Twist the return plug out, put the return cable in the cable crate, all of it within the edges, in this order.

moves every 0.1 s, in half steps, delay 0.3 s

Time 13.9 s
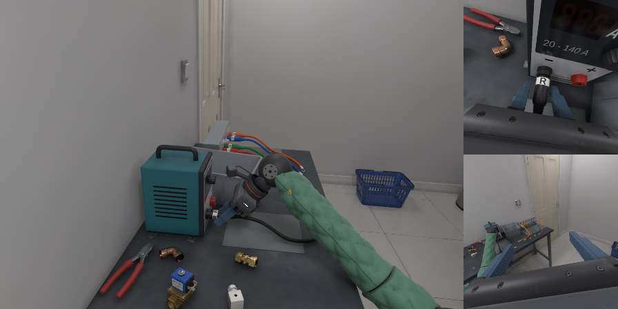C522 R725519409433514573572487569110e878551347 L493623431434574507511500599040e615639355

hold
hold
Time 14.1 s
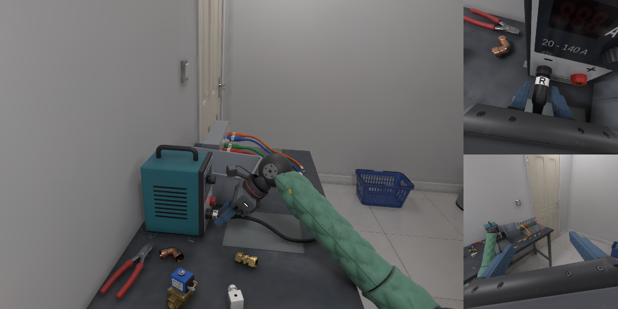C522 R725519409433514573572487569110e878551347 L493623431434574507511501599040e614639355

R501494496 L501498498
R501490496e501496498 Le503492503
R501484496e501490498 Le504488499
R501478496e501482498 Le505482497
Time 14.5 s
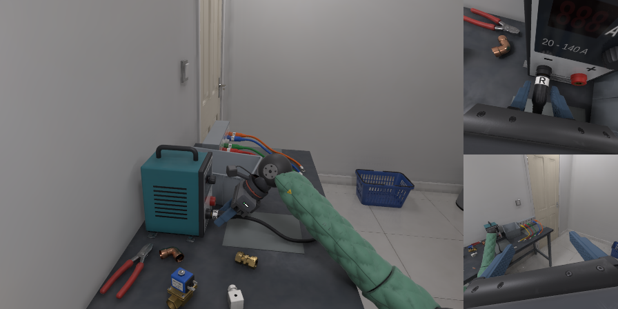C522 R725519409433514573572487569110e878551347 L493623431434574507512501599040e615639355

R503472497e501478498 Le507478496
R503466497e501472498 Le508474494
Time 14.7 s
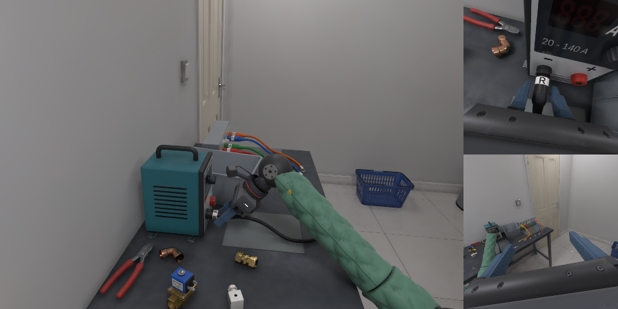C522 R725518409433514573572487569110e878551347 L493623431434575507511501599040e615639355

R503462497e501468498 Le509470492
R501460496e500464500 Le509468492
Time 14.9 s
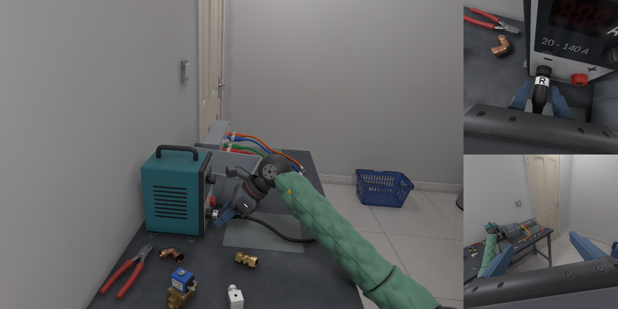C522 R724517409433514573572487569110e878549347 L493623432434575507511501599040e615638354

R501456496e500462500 Le509464492
R501454496e500460500 Le509464492
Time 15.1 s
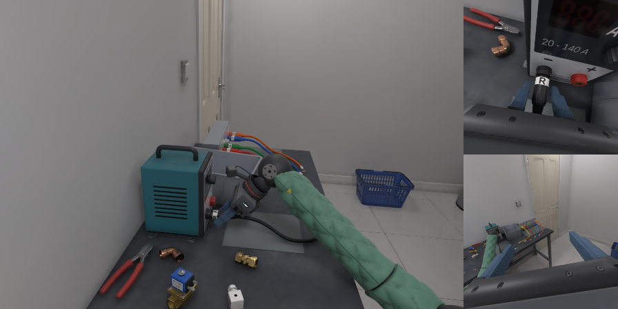C522 R725514409433514573572487569110e878546347 L493623431434575507511501599040e616635353

R501454496e500460500 Le509464492
R503452497e500458500 Le509462492
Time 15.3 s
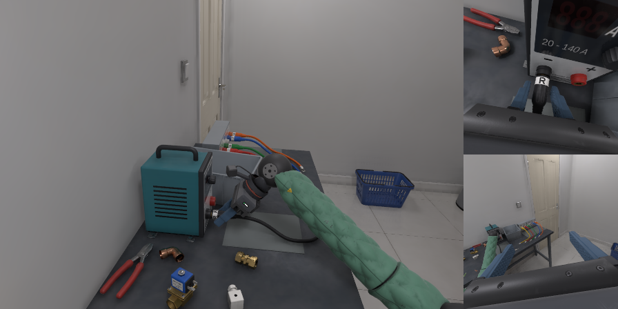C522 R725509409433514573572487569110e878542347 L493623431434574507511501599040e617632352

R503454497e500460500 Le506462493
R503454497e500460500 Le506462493
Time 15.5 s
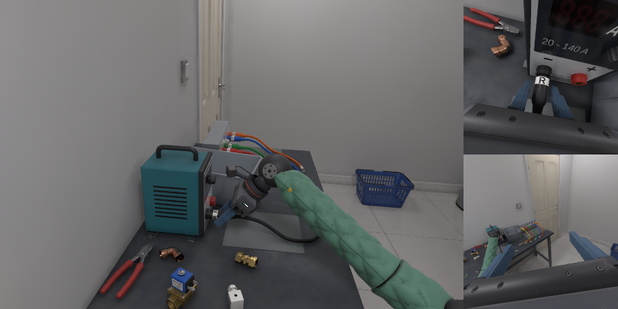C522 R725505409433514573572487569110e878537347 L493623431434575507511501599040e618628351

R501458496e498462499 Le506462493
R501460496e498466499 Le506462495
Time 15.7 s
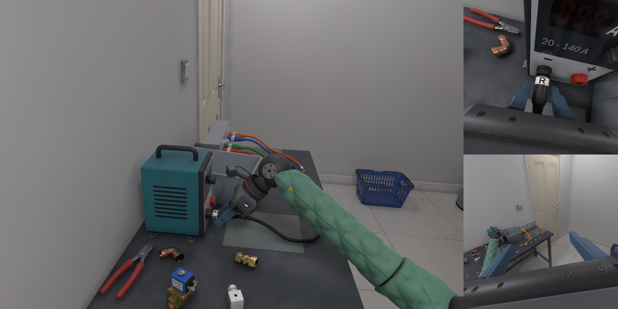C522 R725500409433514573572487569110e878533347 L493623431434575507511501599040e618625350

R501466496e498470499 Le505468497
R501470496e500476500 Le504474499
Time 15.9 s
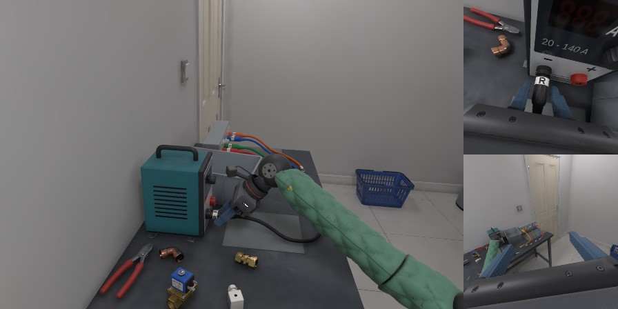C522 R725496409433514573572487569110e878528347 L493623431434575507511501599040e619621348

R501476496e500480500 Le502478501
R503480497e498486499 L502494499
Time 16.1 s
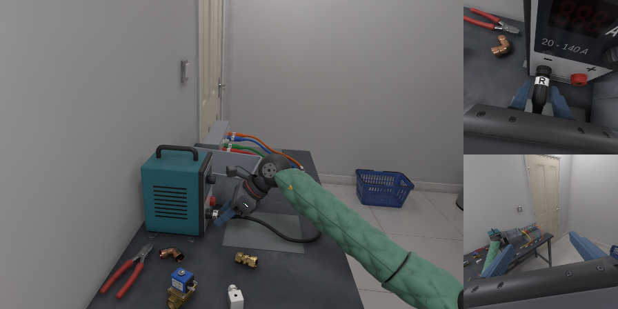C522 R725492409433514573572487569110e878524347 L493623431434575507511501599040e620617347

R503486497e498492499
hold
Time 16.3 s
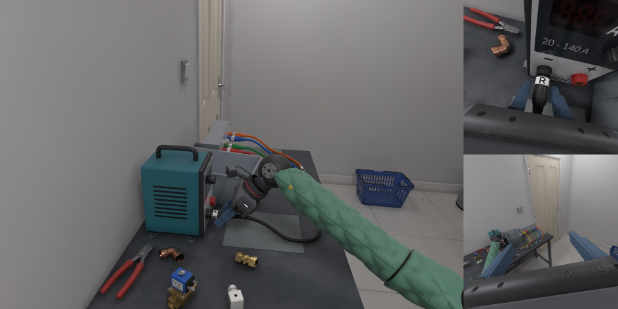C522 R725489409433514573572487569110e878521347 L493623431434575507511501599040e620615347

R501496496
hold
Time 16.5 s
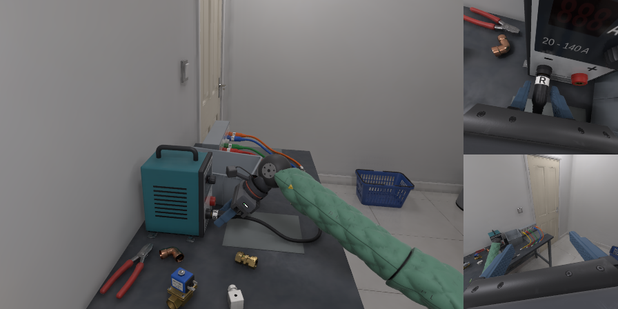C522 R725487409433514573572487569110e878519347 L493623431434575507511501599040e621613346

hold
L499492496
